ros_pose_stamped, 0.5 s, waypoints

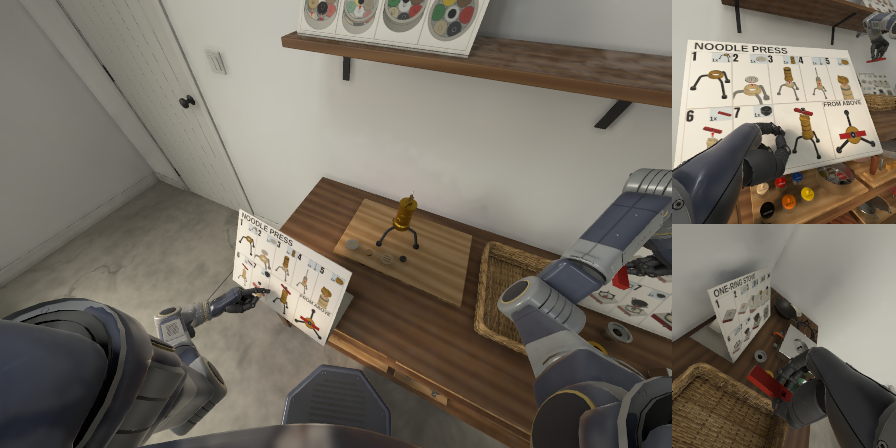R 443 -637 324, 0 0 -100, -36 -93 0, 15, tips 15 31 124, 23 62 125, 6 61 124, -10 43 56, -22 42 51. L 321 300 42, 2 -73 -68, -85 34 -40, 0, tips 33 -78 95, 29 -110 121, 5 -40 64, -10 -37 59, -22 -37 55. Base. Head 7 52. Camera 108 8 803, 62 7 -78, 12 -99 0
right_pose: {position: {x: 0.4431, y: -0.6366, z: 0.3237}, orientation: {x: -0.983, y: 0.185, z: -0.001, w: 0.000}}
right_gripper: {position: 0.0151}
right_thumb: {thumb_x: 0.0151, thumb_y: 0.0314, thumb_z: 0.1235}
right_index: {index_x: 0.0233, index_y: 0.0621, index_z: 0.1251}
right_middle: {middle_x: 0.0058, middle_y: 0.0609, middle_z: 0.1243}
right_ring: {ring_x: -0.0099, ring_y: 0.0433, ring_z: 0.0560}
right_little: {little_x: -0.0220, little_y: 0.0420, little_z: 0.0507}
left_pose: {position: {x: 0.3208, y: 0.3001, z: 0.0417}, orientation: {x: 0.452, y: -0.797, z: 0.355, w: 0.186}}
left_gripper: {position: 0.0000}
left_thumb: {thumb_x: 0.0328, thumb_y: -0.0779, thumb_z: 0.0948}
left_index: {index_x: 0.0286, index_y: -0.1100, index_z: 0.1212}
left_middle: {middle_x: 0.0052, middle_y: -0.0401, middle_z: 0.0640}
left_ring: {ring_x: -0.0096, ring_y: -0.0372, ring_z: 0.0586}
left_little: {little_x: -0.0220, little_y: -0.0375, little_z: 0.0545}
base: {forward: 0.0000, left: 0.0000, turn_left: 0.000}
head: {pan: 0.120, tilt: 0.900}

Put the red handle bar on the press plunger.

right_pose: {position: {x: 0.4428, y: -0.6366, z: 0.3240}, orientation: {x: -0.983, y: 0.185, z: -0.001, w: 0.000}}
right_gripper: {position: 0.0003}
right_thumb: {thumb_x: 0.0174, thumb_y: 0.0475, thumb_z: 0.1185}
right_index: {index_x: 0.0218, index_y: 0.0528, index_z: 0.1222}
right_middle: {middle_x: 0.0062, middle_y: 0.0546, middle_z: 0.1210}
right_ring: {ring_x: -0.0100, ring_y: 0.0435, ring_z: 0.0559}
right_little: {little_x: -0.0217, little_y: 0.0420, little_z: 0.0506}
left_pose: {position: {x: 0.3287, y: 0.2935, z: 0.0370}, orientation: {x: 0.453, y: -0.796, z: 0.354, w: 0.186}}
left_thumb: {thumb_x: 0.0330, thumb_y: -0.0777, thumb_z: 0.0953}
left_index: {index_x: 0.0291, index_y: -0.1104, index_z: 0.1208}
left_middle: {middle_x: 0.0052, middle_y: -0.0407, middle_z: 0.0635}
left_ring: {ring_x: -0.0095, ring_y: -0.0371, ring_z: 0.0592}
left_little: {little_x: -0.0220, little_y: -0.0373, little_z: 0.0541}
base: {forward: -0.0002, left: -0.0001, turn_left: -0.001}
head: {pan: 0.109, tilt: 0.898}
